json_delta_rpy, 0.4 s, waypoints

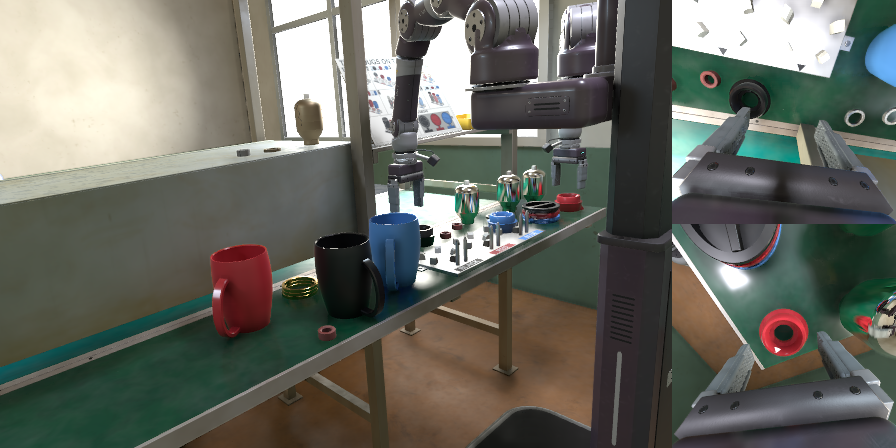R 282 -602 842, -1 1 -100, 97 -25 -1, 89. L 443 41 885, 1 1 -100, 0 100 1, 91. Base. Camera -446 1026 1197, 75 -61 -25, -65 -76 -9

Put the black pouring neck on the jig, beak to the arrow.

{"right": {"position": {"x": 0.4, "y": 0.1, "z": -0.7}, "rotation": {"roll": -0.3, "pitch": -0.1, "yaw": 0.2}}, "left": {"position": {"x": 6.7, "y": -66.0, "z": -30.0}, "rotation": {"roll": -0.6, "pitch": 0.8, "yaw": -0.3}}}
